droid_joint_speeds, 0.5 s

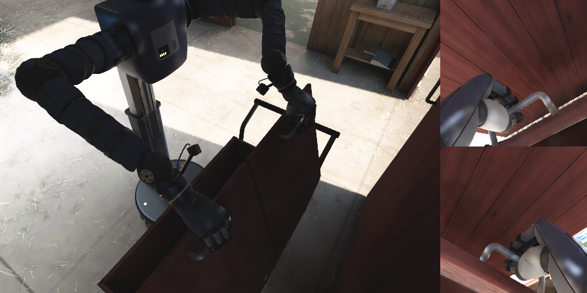R joints -51 125 27 80 -87 13 -151, 681 -459 1231, 31 0 -95, 95 0 31, 3, tips 15 34 125, 21 53 126, 4 51 125, -13 52 122, -28 55 109. L joints 101 7 -103 71 -116 66 -107, 680 -29 1232, 9 0 -100, -100 0 -9, 2, tips 15 -36 125, 21 -53 126, 4 -53 125, -13 -54 122, -28 -56 110. Torso joints 890. Camera 839 -697 1858, -38 55 -74, 82 57 0

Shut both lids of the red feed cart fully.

[0.21, -0.24, -0.08, 0.33, -0.54, 0.14, 0.39, 1.00, 0.012, 0.083, -0.044, -0.002, -0.033, -0.022, 0.002, -0.021, -0.012, 0.002, -0.017, -0.005, 0.004, -0.011, -0.002, 0.04, 0.10, -0.02, 0.37, -0.05, 0.12, 0.23, 1.00, 0.011, -0.072, -0.043, -0.004, 0.036, -0.021, 0.002, 0.016, -0.013, 0.002, 0.013, -0.005, 0.000, 0.002, -0.001, -0.001]
